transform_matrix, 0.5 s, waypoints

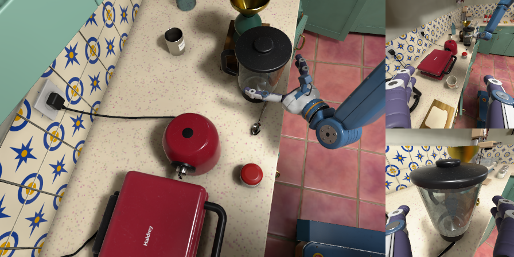R 553 -534 157, 62 -74 -26, -77 -64 0, 126, tips 0 -85 140, 12 84 140, -12 84 140. L 542 252 388, 32 -82 -47, -95 -29 -15, 126, tips 0 75 145, 12 -74 147, -12 -74 147. Camera 618 -92 821, 18 -36 -92, -98 -17 -12
right matrix: 0.163 -0.770 0.616 0.553 -0.198 -0.638 -0.745 -0.534 0.967 -0.001 -0.256 0.157; gripper: 0.126; thumb: 0.000 -0.085 0.140; index: 0.012 0.084 0.140; middle: -0.012 0.084 0.140
left matrix: 0.013 -0.947 0.322 0.542 -0.489 -0.287 -0.824 0.252 0.872 -0.147 -0.466 0.388; gripper: 0.126; thumb: 0.000 0.075 0.145; index: 0.012 -0.074 0.147; middle: -0.012 -0.074 0.147

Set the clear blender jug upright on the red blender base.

right matrix: 0.164 -0.770 0.617 0.584 -0.199 -0.639 -0.744 -0.569 0.966 -0.001 -0.258 0.142; thumb: 0.000 -0.087 0.139; index: 0.012 0.085 0.140; middle: -0.012 0.085 0.140
left matrix: 0.013 -0.947 0.322 0.542 -0.489 -0.287 -0.824 0.252 0.872 -0.146 -0.466 0.388
